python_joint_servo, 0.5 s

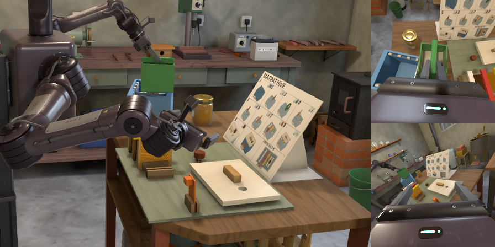R joints 116 134 -90 102 -65 59 -114, 322 -505 372, 76 63 -15, 56 -76 -34, 110. L joints 99 69 -79 76 -69 8 -101, 643 427 345, 62 -25 -74, -36 -93 1, 15. Torso joints 812. Base. Camera -299 -1601 792, 45 84 -31, 89 -46 5
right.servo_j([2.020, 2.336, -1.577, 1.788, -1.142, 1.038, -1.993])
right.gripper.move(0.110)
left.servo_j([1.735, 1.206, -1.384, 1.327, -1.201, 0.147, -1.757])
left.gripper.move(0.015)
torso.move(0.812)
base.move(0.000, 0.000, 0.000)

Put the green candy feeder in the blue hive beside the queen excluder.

right.servo_j([2.019, 2.336, -1.578, 1.787, -1.142, 1.039, -1.994])
left.servo_j([1.738, 1.242, -1.397, 1.213, -1.240, 0.283, -1.998])
left.gripper.move(0.000)
